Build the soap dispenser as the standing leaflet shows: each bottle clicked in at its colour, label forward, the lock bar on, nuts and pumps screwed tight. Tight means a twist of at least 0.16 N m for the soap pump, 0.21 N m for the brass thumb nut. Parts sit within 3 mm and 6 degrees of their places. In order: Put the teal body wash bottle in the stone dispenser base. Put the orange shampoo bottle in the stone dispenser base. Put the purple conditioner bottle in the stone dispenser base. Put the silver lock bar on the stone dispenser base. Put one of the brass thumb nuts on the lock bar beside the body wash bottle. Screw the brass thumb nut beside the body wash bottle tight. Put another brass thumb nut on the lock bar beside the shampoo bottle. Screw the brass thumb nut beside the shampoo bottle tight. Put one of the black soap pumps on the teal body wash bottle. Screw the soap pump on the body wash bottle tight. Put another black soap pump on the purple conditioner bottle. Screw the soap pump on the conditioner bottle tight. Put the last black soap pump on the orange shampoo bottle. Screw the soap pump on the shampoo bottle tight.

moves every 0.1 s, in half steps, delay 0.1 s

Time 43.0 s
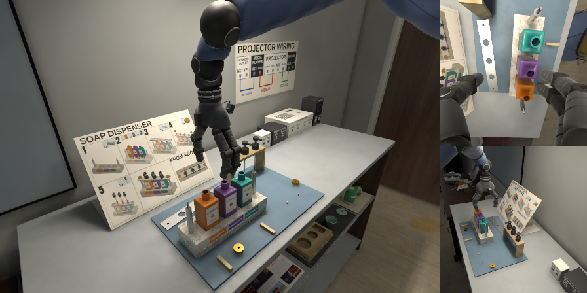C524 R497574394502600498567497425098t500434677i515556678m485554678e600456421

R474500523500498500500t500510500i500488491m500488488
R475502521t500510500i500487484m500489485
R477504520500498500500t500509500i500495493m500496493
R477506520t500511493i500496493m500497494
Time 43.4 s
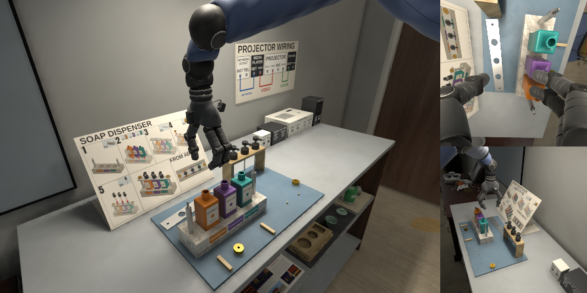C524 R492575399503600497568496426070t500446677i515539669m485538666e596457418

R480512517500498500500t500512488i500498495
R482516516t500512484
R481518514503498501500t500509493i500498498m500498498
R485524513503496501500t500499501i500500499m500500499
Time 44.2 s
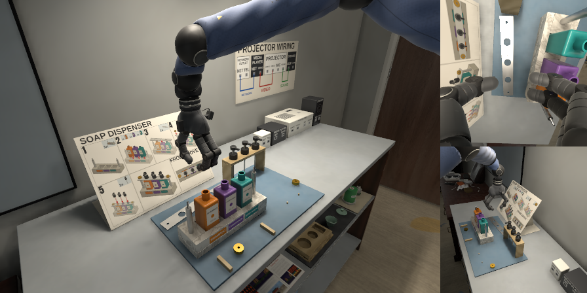C524 R484584407504600497570495429048t500463662i515534660m485534660e588465417

R494540506500498500500t500499497
R495540504500496500500t500497497m500503501
R497538503
R498538501500498500500e486524502
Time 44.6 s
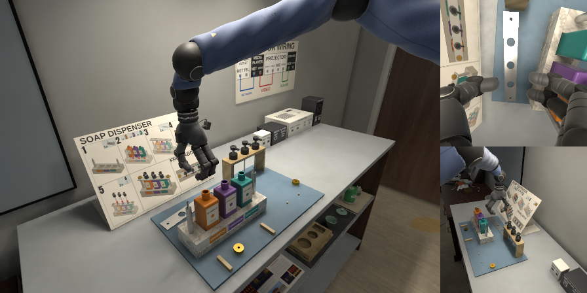C524 R482593409504600496572494431047t500464659i515534661m485534661e585471418

R498536501500498500500
R500534500
R499534498500498500500
R499530498
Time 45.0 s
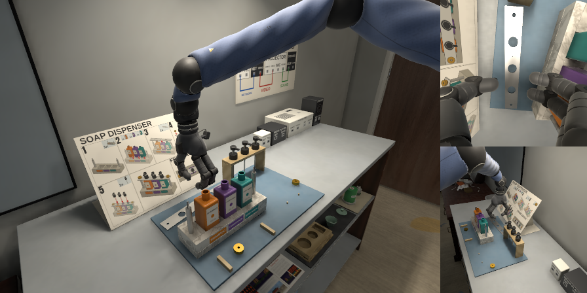C524 R481602409505600496573494431048t500464659i515534661m485534661e583476419

R501528497501498502500
R502526499501498502500
R502524499500498500500
R501520497
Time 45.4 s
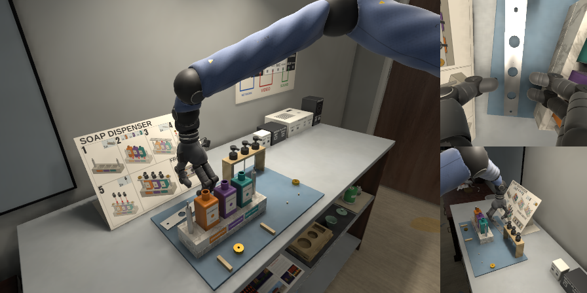C524 R481609409504600496574494433048t500464659i515535661m485534661e582480420

R501518497
R501516497
R499516498500498500500
R499514498
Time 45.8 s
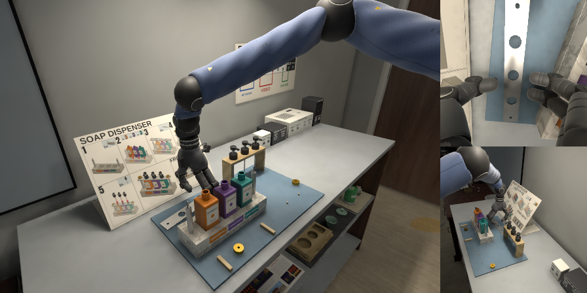C524 R481613409505600496574494433048t500464659i515535661m485534661e581483421

R501512497
R502508499
R502504499
hold
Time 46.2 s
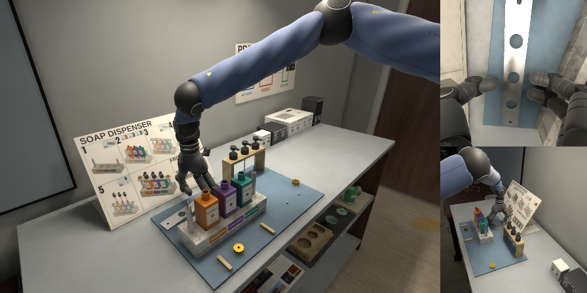C524 R481617409505600496575494434048t500464659i515535661m485534661e580485421

R501498497
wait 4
R502498499
hold
hold
hold
R501502497
R501506497
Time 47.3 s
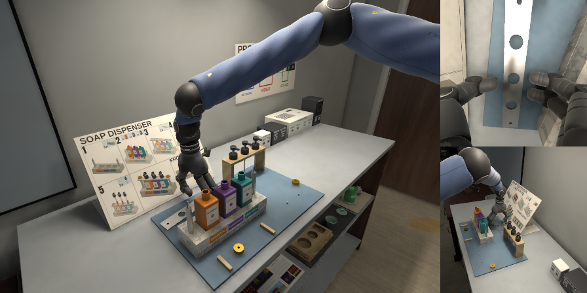C524 R481617410505600496575494434048t500464659i515535661m485534661e580485421

R501508497
R502510499
R502510499
R501508497
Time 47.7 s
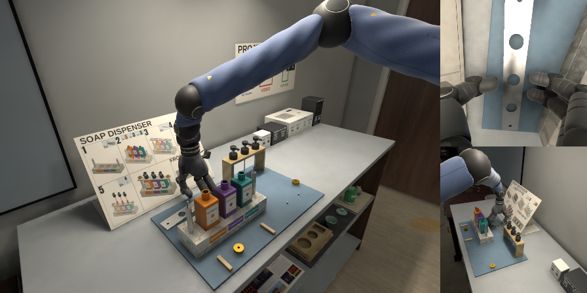C524 R482619409505600496575494434048t500464659i515535661m485534661e580487421

R501508497
R501508497
R499506498
R500504500
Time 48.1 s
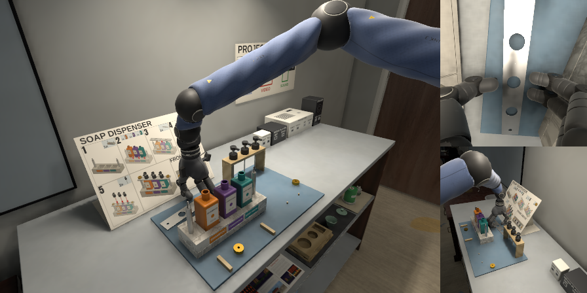C524 R482621409505600496575494434048t500464659i515535661m485534661e579488422

R500502500
R499500503503500503500
R497500503506500505500
R495500504504500505500
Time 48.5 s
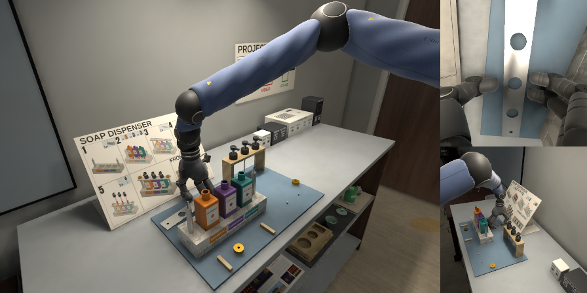C524 R481622410504600497575495434048t500464659i515535661m485534661e579489422

R496498501503500503500
R496498501503500503500
R498502501
R500504500
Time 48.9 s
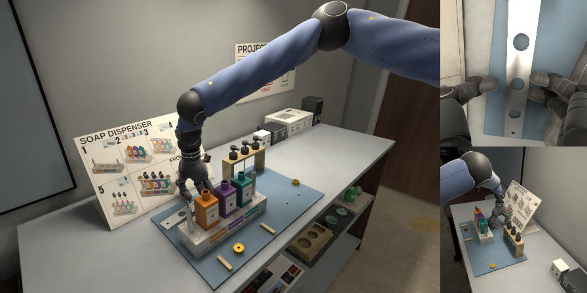C524 R480623411501600500575499434049t500464659i515535661m485535661e579488422

R499498498
hold
hold
Ri500499500
R502498499
